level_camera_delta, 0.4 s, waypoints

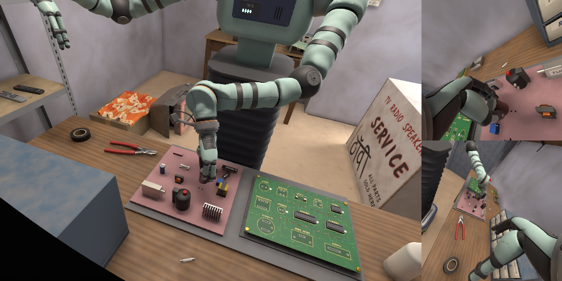R -401 204 649, 0 100 0, 66 0 -75, 81, tips 13 -10 103, 18 89 104, 3 90 105. L 30 441 407, 0 100 0, -34 0 94, 20, tips 13 -21 104, 20 -54 105, 6 -55 105. Camera 525, 7 62 78, 99 -11 0

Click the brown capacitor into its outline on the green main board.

R500500501500501500500t500500500m500500500 L525480500501548500485t501486496i499507498m500506498
